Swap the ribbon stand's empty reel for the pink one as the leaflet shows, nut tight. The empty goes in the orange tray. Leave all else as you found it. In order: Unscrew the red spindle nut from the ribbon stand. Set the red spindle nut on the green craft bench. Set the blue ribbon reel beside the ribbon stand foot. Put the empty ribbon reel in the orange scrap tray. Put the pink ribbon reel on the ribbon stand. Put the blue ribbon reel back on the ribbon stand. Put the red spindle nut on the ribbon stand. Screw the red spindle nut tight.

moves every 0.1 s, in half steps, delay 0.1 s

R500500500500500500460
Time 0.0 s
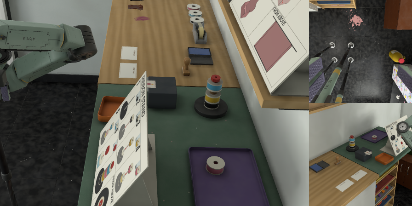C536 R397666462500600500501500400120e447643527

R510502511500500500460
R525502524500500500460
R545504545500500500460
R562508562500500500460
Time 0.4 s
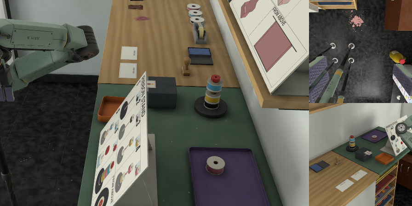C536 R401667466500600500501500400105e448645530

R571510572500500500460e512530595
R575508575500500500466e495512618
R574508577e480506621
R576508578e470506618
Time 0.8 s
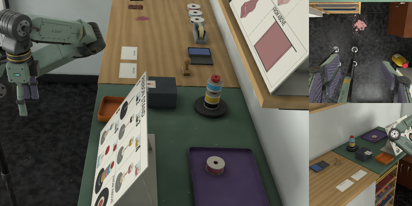C536 R416669481500600499501499400069e450651550

R578508578e463506613
R576508578e457504603
R574510577502500499500e451502593
R576510578e447502584
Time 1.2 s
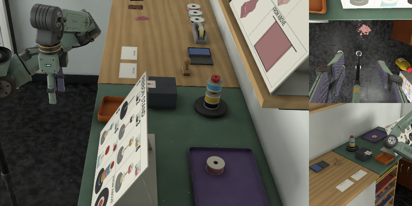C536 R433671498500600499501499400058e443653575

R575508575e451504571
R577508576e452504563
R577508576e455502553
R578508578e458502546
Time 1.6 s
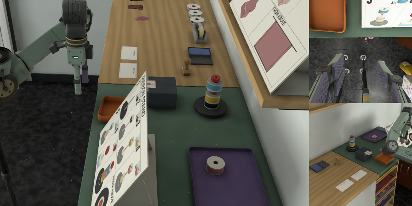C536 R449673515499600500501500400058e432654591

R576508578e463500536
R575510575e454482530
R577510576e449470523
R578508578e470484515
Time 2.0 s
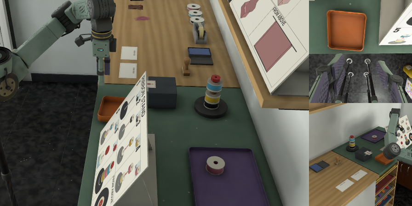C536 R466675532499600500501500400058e423654600

R577508576e496508509
R579510576e495498503
R574510571e495488497
R565506563e503494495
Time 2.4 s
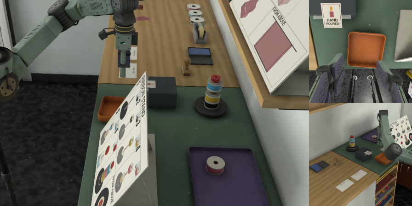C536 R482677550499600500501500400058e419652602

R552504549
R541504536
R526502520
hold
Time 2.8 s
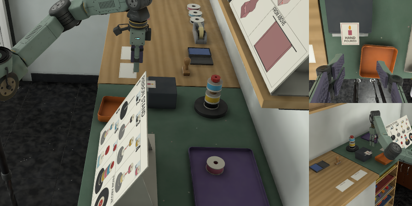C536 R492678560499600500501500400058e420652601

hold
R500500498
hold
B501498501
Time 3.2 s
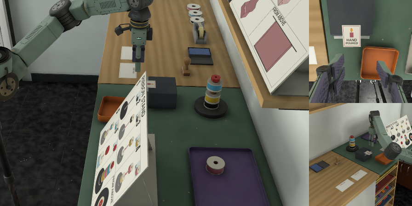C536 R493678560500600500501500400058e421652601

R500500500 B505494503
B511488506
B516481509
B521475511
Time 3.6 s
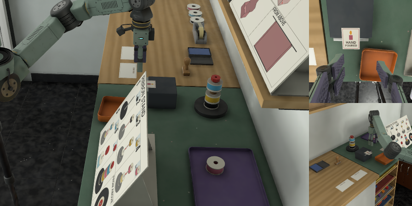C536 R496678559500600500503500400058e422652599

B525470514
B529466516
B531464517
B533462518
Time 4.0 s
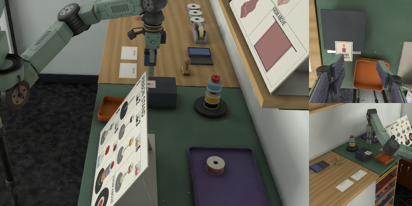C536 R506678554500600500507500400058e430652591

B534460520
B535459520
B534461519
B532462518
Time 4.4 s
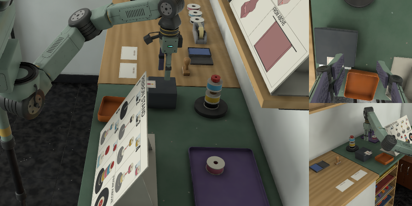C536 R520678548500600500513500401058e442652581

B530465517
B527469515
B524473513
B519477511
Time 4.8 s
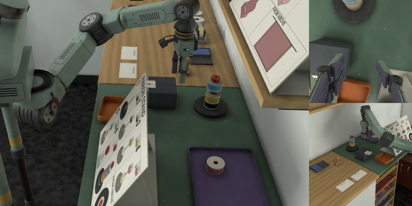C536 R532678544500600500518500402058e453652573

B514483508
B509489505
hold
hold
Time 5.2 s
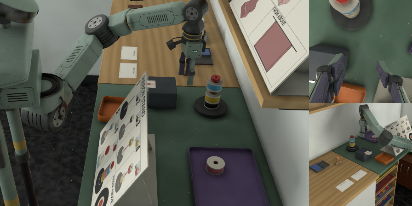C536 R538678542500600500520500402058e459652569

hold
hold
hold
R519496511500484500500
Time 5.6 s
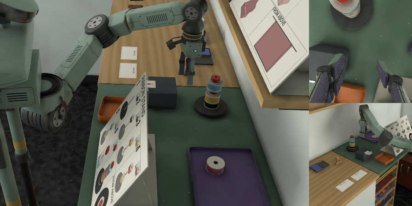C536 R538678542500600500520500402058e459652569

R540494522500470500500
R568494534500464500500
R584494542500464500500
R589494546501462498500
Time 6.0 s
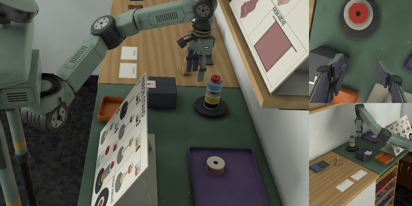C536 R548676548499600500540500408058e465651564

R580498542501464498500
R561500531503464499500
R539504520503466499500
R519502511503478497500
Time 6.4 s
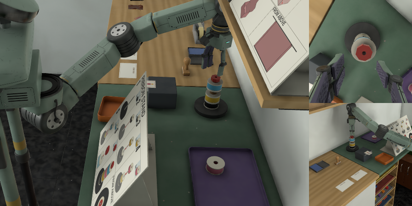C536 R563676555499600499563500423058e480651552

hold
hold
hold
R503502499500500500500
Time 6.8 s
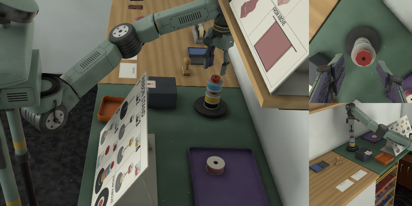C536 R565676556500600500568500427058e482651550

hold
R503510497500520500500
R509524495500556500500
R511536496500562500500
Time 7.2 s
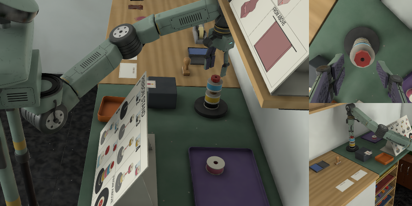C536 R565678556500600500559500419058e482652550

R505538498500532500500
R500530500500508500460
R500520500500500500460
R500512500500500500460
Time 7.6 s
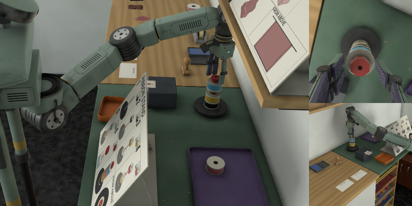C536 R566685555500600501539501408056e482655553

R500506500498500499460
R498500499498500499460
R498500499500500500463
hold
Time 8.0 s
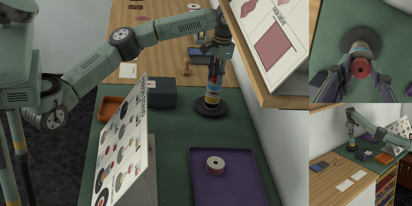C536 R566686556500600500539500408033e481656554

hold
hold
R501502498500452500500
R501504498500406500500
